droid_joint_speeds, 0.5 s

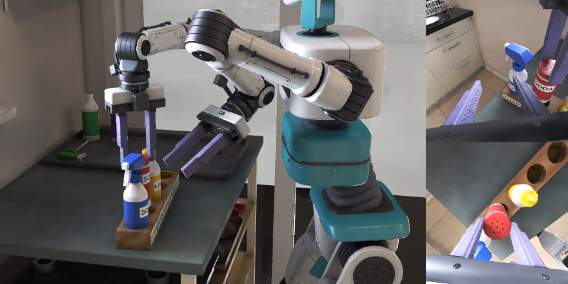R joints 103 -12 -95 52 105 -91 127, 495 102 182, 0 1 -100, -90 -44 0, 54. L joints 117 12 -118 141 69 -110 158, 396 184 192, 71 46 -53, 55 -84 0, 65. Torso joints 339. Base. Camera 354 1566 701, -2 -95 -31, -100 2 0

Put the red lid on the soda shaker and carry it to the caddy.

[-0.02, 0.06, -0.01, 0.15, -0.02, 0.04, 0.13, 0.68, 0.00, 0.00, 0.00, 0.00, 0.00, 0.00, 0.00, 0.49, 0.000, 0.000, 0.000, 0.000]
